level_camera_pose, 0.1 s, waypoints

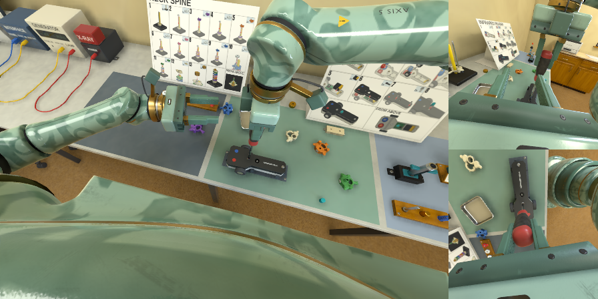R 78 350 230, 0 100 -2, -15 -2 -99, 28. L -26 349 287, 100 8 2, 1 2 -100, 50. Base. Camera 1362, 0 89 45, 100 0 0
R519588307500600498485498401028 L493587322600508502501502400050 B500500500

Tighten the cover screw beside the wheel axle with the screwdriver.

R519589308499600499454498411000
